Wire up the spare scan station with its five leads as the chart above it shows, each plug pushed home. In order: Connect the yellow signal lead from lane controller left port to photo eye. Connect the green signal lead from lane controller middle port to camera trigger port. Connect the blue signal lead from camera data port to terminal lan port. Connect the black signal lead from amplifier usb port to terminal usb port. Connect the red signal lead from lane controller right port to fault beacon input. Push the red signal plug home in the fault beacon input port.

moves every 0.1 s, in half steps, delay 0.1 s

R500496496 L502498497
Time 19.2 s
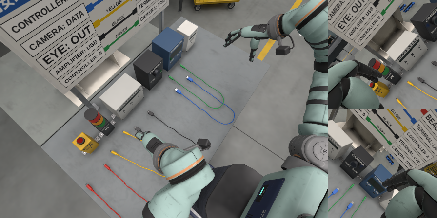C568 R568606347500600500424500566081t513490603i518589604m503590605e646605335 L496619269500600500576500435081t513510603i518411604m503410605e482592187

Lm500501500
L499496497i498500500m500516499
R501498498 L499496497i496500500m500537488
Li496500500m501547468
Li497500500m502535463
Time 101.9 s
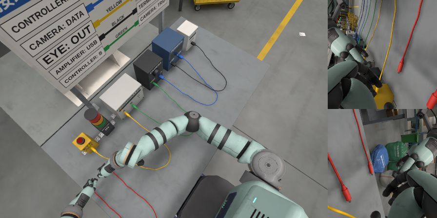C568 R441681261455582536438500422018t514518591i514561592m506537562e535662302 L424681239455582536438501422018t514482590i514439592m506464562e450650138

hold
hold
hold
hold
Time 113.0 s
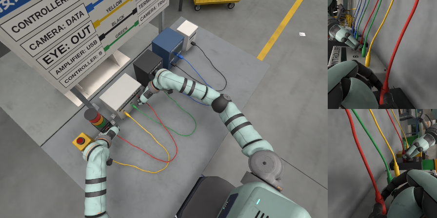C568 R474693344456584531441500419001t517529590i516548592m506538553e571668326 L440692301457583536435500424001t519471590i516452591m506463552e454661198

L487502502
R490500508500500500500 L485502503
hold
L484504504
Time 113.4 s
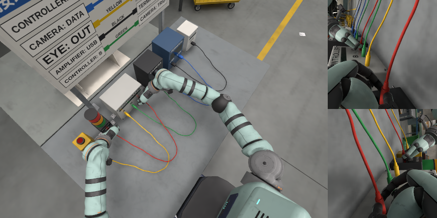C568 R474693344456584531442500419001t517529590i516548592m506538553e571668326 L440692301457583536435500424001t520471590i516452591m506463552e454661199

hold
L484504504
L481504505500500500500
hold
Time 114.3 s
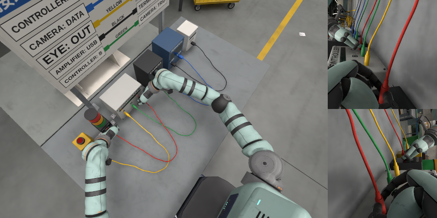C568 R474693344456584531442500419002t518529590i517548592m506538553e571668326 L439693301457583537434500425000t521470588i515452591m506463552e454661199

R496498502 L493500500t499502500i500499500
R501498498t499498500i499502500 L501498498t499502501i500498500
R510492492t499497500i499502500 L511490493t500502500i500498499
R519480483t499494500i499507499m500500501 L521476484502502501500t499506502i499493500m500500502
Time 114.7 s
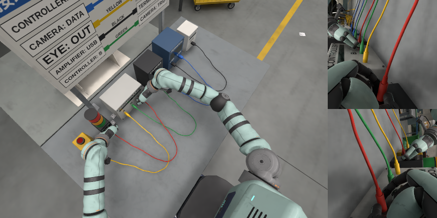C568 R474693345456584531441500419005t518527590i516550592m506538553e572667327 L438693302457583536435500424004t520473589i515450592m506463552e453661198

R526470476t497489501i498513499m500499504 L529468478t496512502i499489500m500500505
R533462471t497486501i498515499m500500505 L535462472t495517501i498485500e488478477
R540454468t497486504i498516502m499500505 L541454466t495514504i498484503m500500505
R547448463500498500500t498490503m499500505 L547448460t496510502m499500505
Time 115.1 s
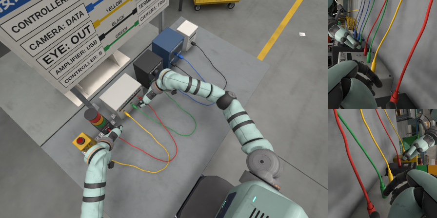C568 R481685339456584532441500419027t515512592i513567592m506538558e581664329 L446685296457582537434500425027t516488592i513434593m506463558e450656191

R552444459 L551444456t498505502
R554438455m500499503 L558438453t498502500i500498500m500500503
R558436453t499499500 L562438450
R555440454 L558442453
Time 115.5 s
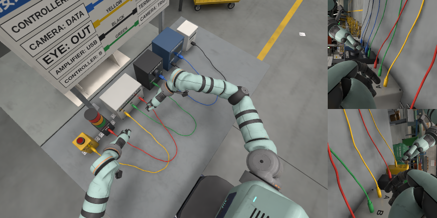C568 R493673329456584532441500419035t513507594i513572594m505537562e593658332 L458672286457582537434500425035t513493593i513428594m505463562e447648183

R549446459 L552448459
R536460470 L539460469
R523474481 L524474479
R511486490 L512486488
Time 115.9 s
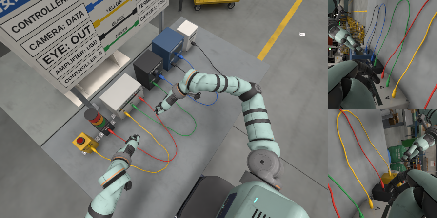C568 R501664323456584532442500419035t513507594i513572594m505537562e600652332 L467664279457582537434500425035t513493593i513428594m505463562e446642179

hold
hold
L495504504t500498498i500503497
L487512511500498500500t501491497i501508497
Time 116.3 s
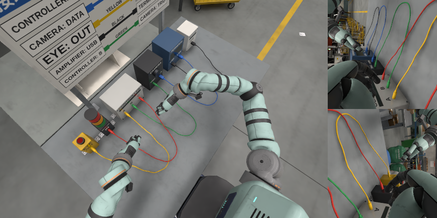C568 R501664322456584531442500419035t513507594i513572594m505537562e600651332 L467664280457582537434500425034t513493593i513429594m505463562e446642180

L473522519t501487498i501512498
R501496498 L463532527500498500500i501510500
L456542532502498501500t500496499i500504499m500500499
L451546536502496501500t500503500i500502500m500501500
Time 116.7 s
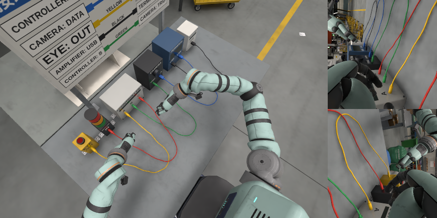C568 R501664323456584531442500419035t513507594i513572594m505537562e600651332 L459672286457583536435500424017t513481591i514440592m505463562e447648183

L450546538t500502500i500501500
L451544536502496501500t501500500m500500501
L456540532t501496500i500501500
L463538527t500494498i501507497m500500499
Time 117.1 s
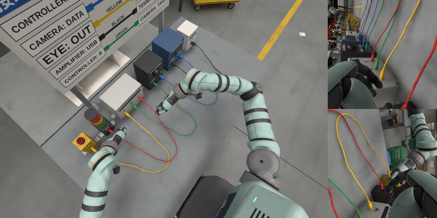C568 R501664323456584531442500419035t513507594i513572594m505537562e600651332 L448682294456583535437500422017t514482591i514441592m505463563e449654190

L473532519501498503500t500498500i500501500m499500500
L480524514t500496499i500504499m500500499
L486518508t500501501i499497502m500500501
L490518506i500497501
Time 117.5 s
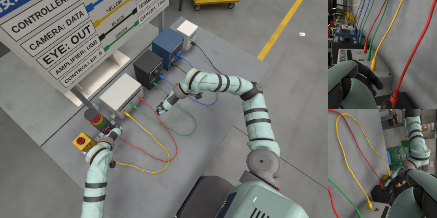C568 R501664323456584531442500419035t513507594i513572594m505537562e600651332 L443689298455582535438500422011t514477590i515445591m505464562e451658194

L492516505
L494512503i500499500
L495508501
L497504501
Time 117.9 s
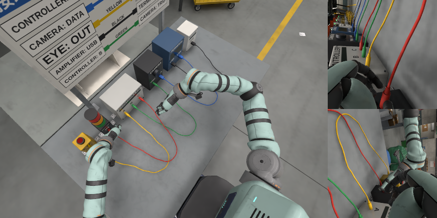C568 R501664323456584531442500419035t513507594i513572594m505537562e600651332 L441692300455582535438500422014t514479591i514442592m505464563e452660195

hold
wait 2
Lt501495500i501505500
hold
Li500505500
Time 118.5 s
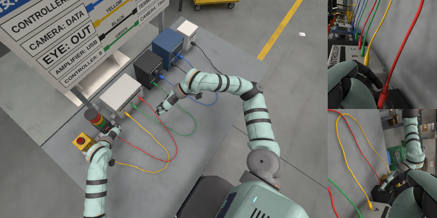C568 R501664323456584531442500419035t513507594i513572594m505537562e600651332 L441693300455582535438500422011t514477591i515444592m505464563e452660195

Li500505500
Lt500499500i500505500
Lt500498500i501505500
Lt500497500i501505500
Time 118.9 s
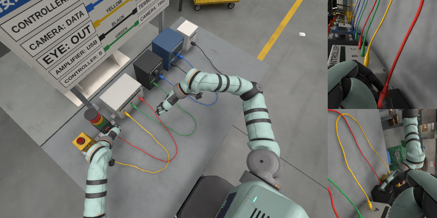C568 R501664323456584531442500419035t513507594i513572594m505537562e600651332 L441693300455582535438500422005t515474591i515450592m505464563e452660195

Lt500501500i501505500
Lt500498498i500504497m500500499
Lt501490494i502510493m500500497
Lt502482489i503515488
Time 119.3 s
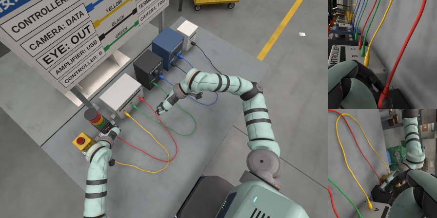C568 R501664323456584531442500419035t513507594i513572594m505537562e600651332 L441693300455582535438500422003t515474591i516453592m505464562e452660195

Lt502481489m500500497
L502496497t503480489i503517488m500500497
Lt503482491i503516489
Lt502487494i502512493m500500497
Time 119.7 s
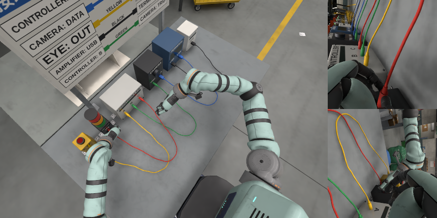C568 R501664323456584531442500419035t513507594i513572594m505537562e600651332 L441693300455582535438500422001t515472590i516454591m505463558e452660195

L498496499t501492497i501509496
L497496498502502501500i502509495m500500497
L494496499t501491496i502510494
L493498500501502498500t501488495i502512493m500500498
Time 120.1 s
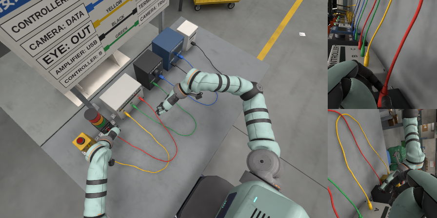C568 R502664322456584531442500419035t513507594i513572594m505537562e600651332 L440693300455582536437500422001t515472590i517453592m505463555e453661196

L493498500t501486493i501513492m500499498
L493498500500502500500t501485492i501514490
L492498502500504500500t501483491i502516489
L489498503t502482490i504517487
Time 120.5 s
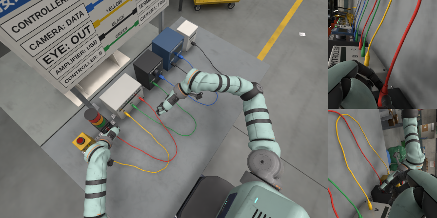C568 R502664322456584531442500419035t513507594i513572594m505537562e600651332 L440693301456582537436500424001t516472590i516454591m505463553e453661196

hold
L487496502500500500500
Lt501482491
L490496501
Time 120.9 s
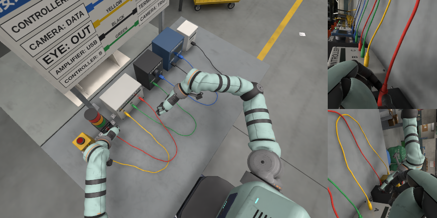C568 R502663322456584531442500419035t513507594i513572594m505537562e600652332 L440693301457582537434500425001t517471589i516454591m505462553e453661197

hold
hold
Lt500491496i502510495
Lt500501500i500501500
L493496500i500499500
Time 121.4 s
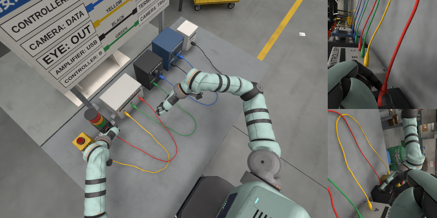C568 R502663322456584531442500419035t513507594i513572594m505537562e600651332 L439693301457582538434500424002t518472589i515453592m505462553e453661197

L497498498t499502500i500499499
L503498495t499502500i500498499
L509494493t500503501i500498500
L517484487t498509502i498489500m500501503
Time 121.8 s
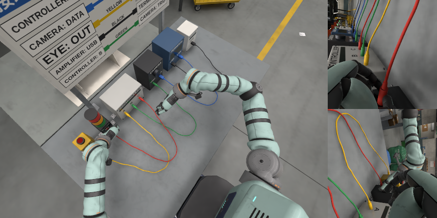C568 R501664323456584531442500419035t513507594i513572594m505537562e600651332 L439693301457582537435500424006t517475589i515451591m505462553e453661196

L524474479t497513501i498485500m500501506
L531464474t497514503i498482500m500501507
L538454467t498513505i499486503m500500505
L546446462t499507502m500500504
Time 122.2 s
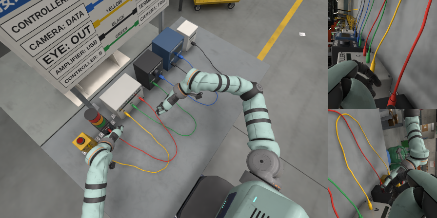C568 R501664323456584531442500419035t513507594i513572594m505537562e600651332 L446686296457582537435500424030t514490593i513432593m505464560e450657191

L552442459t499503500e485460470
L557438455
L559436451t499500500
L557436455
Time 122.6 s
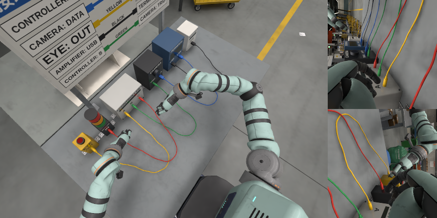C568 R501664323456584531442500419035t513507594i513572594m505537562e600652332 L457675288456582538435500424035t513493593i513428595m505464562e447651185

L552444459
L539458469
L524472479
L512486488
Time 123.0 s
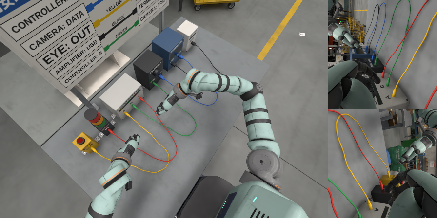C568 R501664322456584531442500419035t513507594i513572594m505537562e600652332 L466665280457582538435500424035t513493594i513428595m505464562e446643180

hold
hold
hold
hold
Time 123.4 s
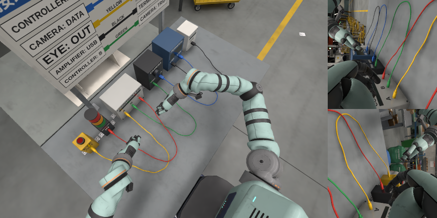C568 R501664323456584531442500419035t513507594i513572594m505537562e600652332 L467664279457582537435500424035t513493594i513428595m505464562e446641179

L502496497
hold
hold
hold
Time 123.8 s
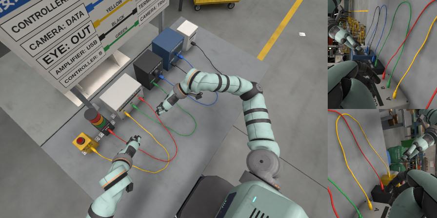C568 R501664323456584531442500419035t513507594i513572594m505537562e600652332 L467664279457582537435500424035t513493594i513428595m505464562e446641179

done
